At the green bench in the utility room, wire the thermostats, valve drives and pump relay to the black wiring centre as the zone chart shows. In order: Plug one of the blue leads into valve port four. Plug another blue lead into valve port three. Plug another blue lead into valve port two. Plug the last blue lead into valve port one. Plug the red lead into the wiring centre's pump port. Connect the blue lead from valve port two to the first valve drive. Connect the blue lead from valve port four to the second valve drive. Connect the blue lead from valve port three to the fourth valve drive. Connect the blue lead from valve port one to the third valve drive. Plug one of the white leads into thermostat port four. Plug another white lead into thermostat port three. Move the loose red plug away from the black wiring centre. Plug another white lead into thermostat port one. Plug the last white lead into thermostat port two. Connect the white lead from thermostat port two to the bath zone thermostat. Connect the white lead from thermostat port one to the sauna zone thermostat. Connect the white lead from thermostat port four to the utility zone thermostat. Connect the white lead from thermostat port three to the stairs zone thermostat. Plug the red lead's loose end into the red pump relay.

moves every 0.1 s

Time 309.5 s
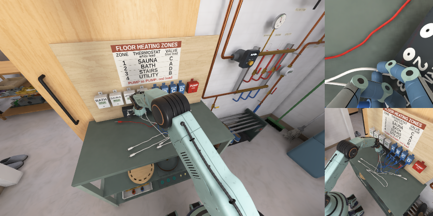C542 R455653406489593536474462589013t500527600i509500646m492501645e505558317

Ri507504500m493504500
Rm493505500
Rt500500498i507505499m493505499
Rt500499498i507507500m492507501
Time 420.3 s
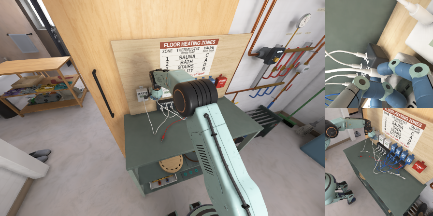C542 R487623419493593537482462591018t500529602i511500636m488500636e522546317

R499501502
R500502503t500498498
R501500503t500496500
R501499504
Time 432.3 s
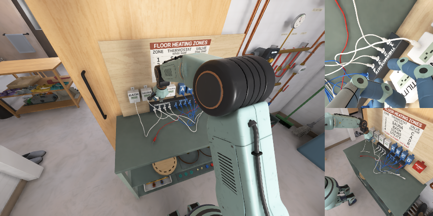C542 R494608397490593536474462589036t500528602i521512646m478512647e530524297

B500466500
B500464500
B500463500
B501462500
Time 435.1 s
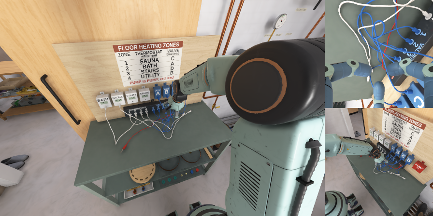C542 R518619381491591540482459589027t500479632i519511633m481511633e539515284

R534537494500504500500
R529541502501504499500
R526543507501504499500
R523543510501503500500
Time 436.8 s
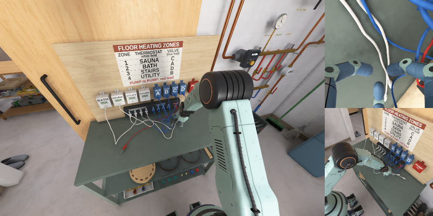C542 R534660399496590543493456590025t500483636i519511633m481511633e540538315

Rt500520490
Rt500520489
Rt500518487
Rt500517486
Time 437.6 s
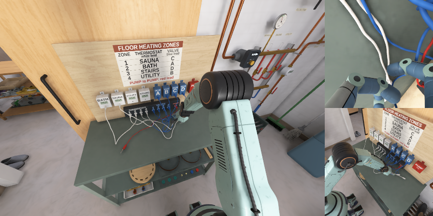C542 R534660399496590543493456590030t500524606i519511633m481511633e540538315

hold
R500506504t500501499
R500512508
R500516508t500500502
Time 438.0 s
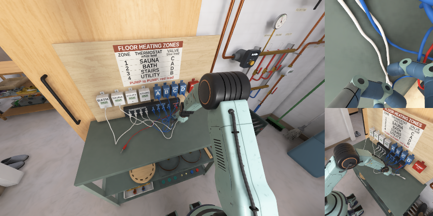C542 R534662400496590543493457590032t500528601i519511633m481511633e540540317

R500515507
R500514503
R500512501
R500506500
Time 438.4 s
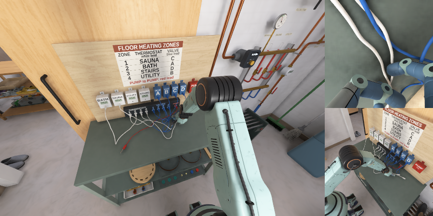C542 R534668402496590543493457590032t500528602i519511633m481511633e540544320

R500502500
hold
hold
Ri494496502m507496502
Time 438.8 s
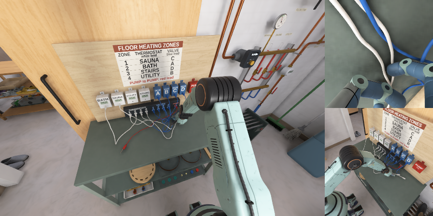C542 R534669402496590544493456590032t500528602i519511632m481511632e539545321

hold
R500501500500501499500i492495500m507495501
Ri491495498m508494499
Ri491494496m508494497
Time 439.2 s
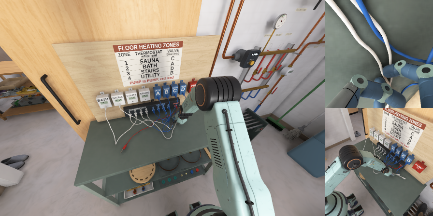C542 R534668402497590544493456590020t500528603i511507633m490507633e539544320

Ri495496498m505495499
Rt500500499i499499501m500497501
R500502499t500500497m497498502
Ri501500502m495498503
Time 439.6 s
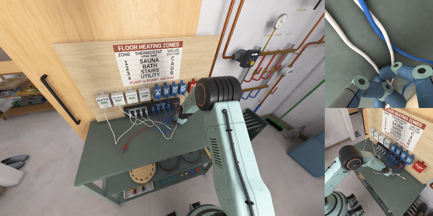C542 R534668402497590544493456590015t500528601i508505632m492506633e539544320

hold
hold
hold
hold
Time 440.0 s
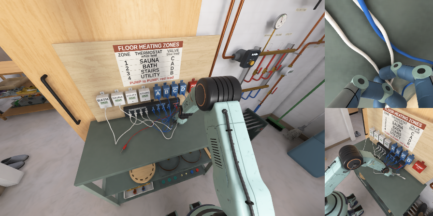C542 R534668402497590544493456590015t500528600i508505633m492505633e539544320

hold
R504503493
R508502486
R510502482
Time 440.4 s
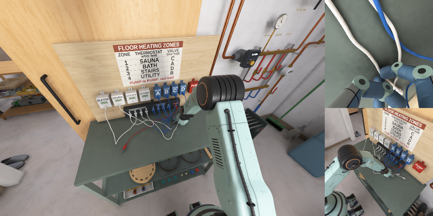C542 R536668398497590544493456590017t500528600i509505634m491505634e540543319

R510503482
R508503484i499498500
R507502487i498498499
R507502488
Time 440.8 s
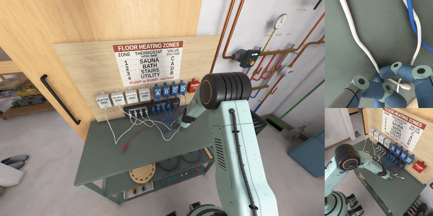C542 R538668393498590544493456590017t500528600i508505633m490506634e541540317

R507502489t500500501i498498499
R506502489500499502500i497498498
R506502489t500500502e505497498
R507502487t500500502m499498501
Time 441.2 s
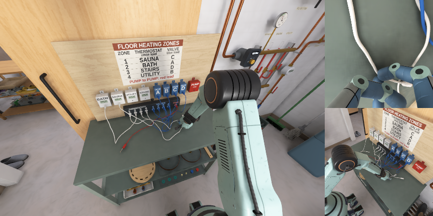C542 R540665389497590543493457590015t500528601i506503632m489505634e543537314

R509505489i498498499m500498500
R513515480t500500499m501499500
R516503475t500500497
R515501474
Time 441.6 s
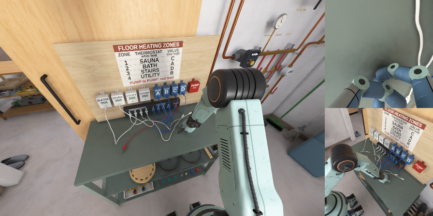C542 R545668381496590543493457590013t500528600i504502631m490505634e545536314

R512502480t500500499
R510502482
R510501480t500500502
R511501479
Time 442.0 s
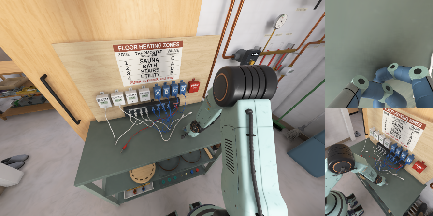C542 R550668373496590544493456590013t500528600i504502631m491505634e547533311

R511501480t500500502
R510501481t500500502
R510501481t500500501
R510501482t500500498
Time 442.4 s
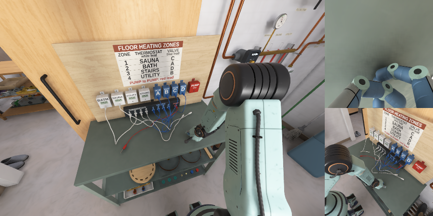C542 R554668365496590544493456590013t500528602i504502631m490505634e549530308

R508501487
R504501493
hold
hold
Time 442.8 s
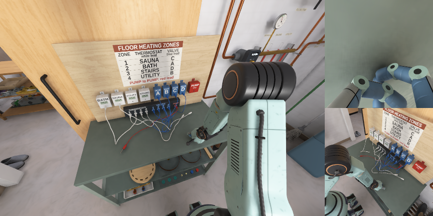C542 R555668362497590544493456590013t500528600i504501631m490505634e551530307

R500496508500498500500t500492512i503503501m503499498
R501490517500496500500t500466529i513509501m492506497
R501487524500494500500t500456529i515509501m491507497
R502487528500493500500t500463520i512507501m490506500
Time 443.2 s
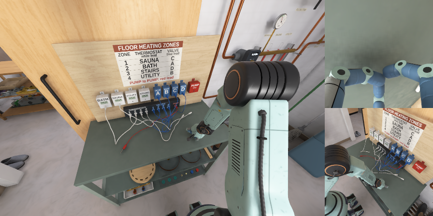C542 R556664369494590543488456589006t500501625i513508632m486508632e551529306

R503487530500492500500t500477509m495503501
R504490535500491500500t500489504
R504494540500490500500t500495500
R504496545500489500500
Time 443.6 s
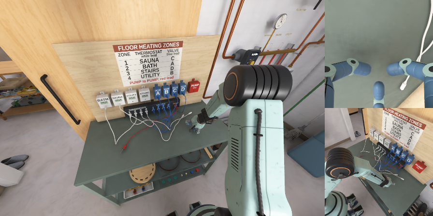C542 R557660384489590542476456587028t500478634i519511633m481511633e553532310

R505498550500487500500
R506499554500486500500
R505500556500485500500
R505500554501486500500
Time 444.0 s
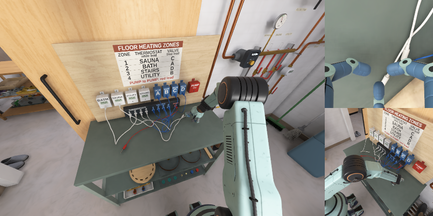C542 R559659409480590537457457579028t500478632i519511633m481511633e557544320

R505500553501486501500
R504500547501488501500
R503500537501491500500
R502500524501494500500
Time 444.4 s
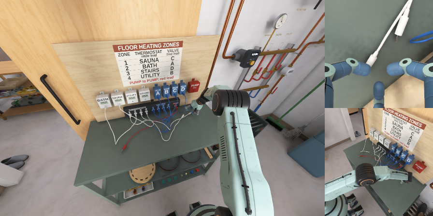C542 R561659427474591533445457572028t500478632i519511633m481511633e561562330

hold
hold
hold
R500500501501500500500
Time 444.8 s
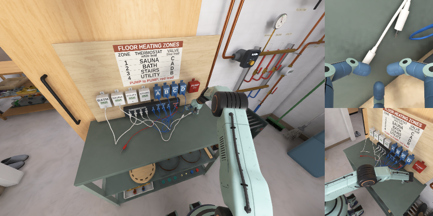C542 R561659429473590534444457571028t500478632i519511633m481511633e562565331

hold
R500500500
Rt500511503
Rt500509506
Rt500515498
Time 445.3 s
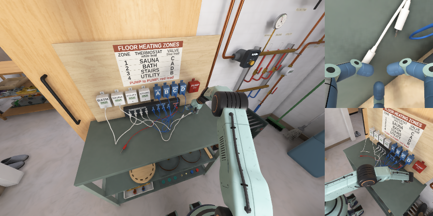C542 R561659429473590534444456570025t500483634i519511633m481511633e562565331

Rt500519489
Rt500519489
Rt500518487
Rt500516485
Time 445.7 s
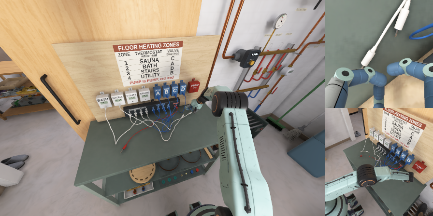C542 R561659429473590534444456570018t500506625i519511633m481511633e562564331

Rt500515484
Rt500514484
Rt500511486
Rt500507491
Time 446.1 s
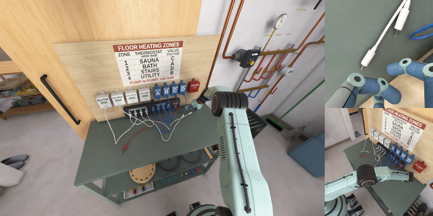C542 R561659429473590534444456570030t500524605i519511633m481511633e562564331

hold
hold
R498507499500502500500t500501500
R496515499500505500500t500501501
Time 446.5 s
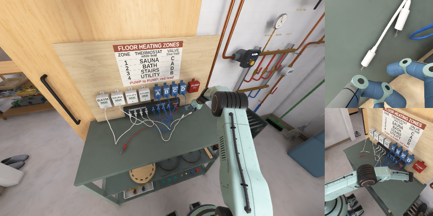C542 R561660429473590534444456571032t500528601i519511633m481511633e562565331

R497517499500504500500t500500502
R499515499500502500500t500500501
R501512497
R504509495
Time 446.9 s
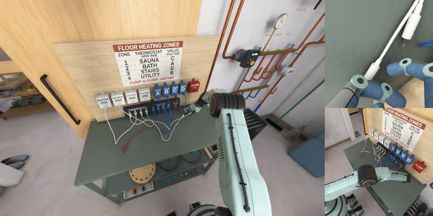C542 R560667428475590535448456573032t500528602i519511633m481511633e561567332

R507505491
R509502488
R510500486
R510500486
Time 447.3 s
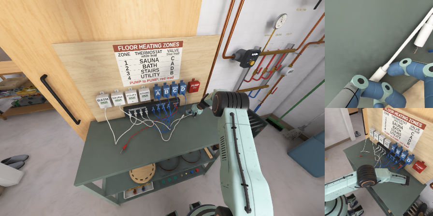C542 R564668424475590536448456573032t500528602i519511633m481511633e563564331

R510499486
R510500486
R510500486
R510500486
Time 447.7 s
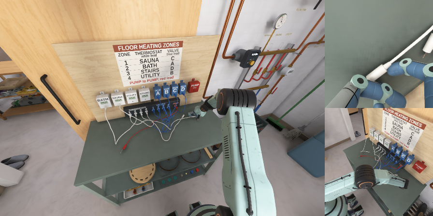C542 R568668417475590536448456573032t500528602i519511633m481511633e565559328

R510500486
R510500486
R510499486
R510500486
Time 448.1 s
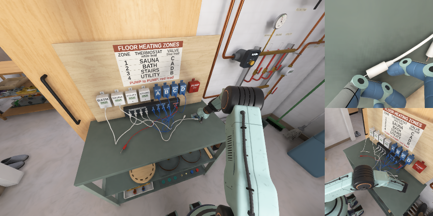C542 R573668411475590536448456573032t500528602i519511633m481511633e567556326

R511500486
R510500486
R510500485
R509498487
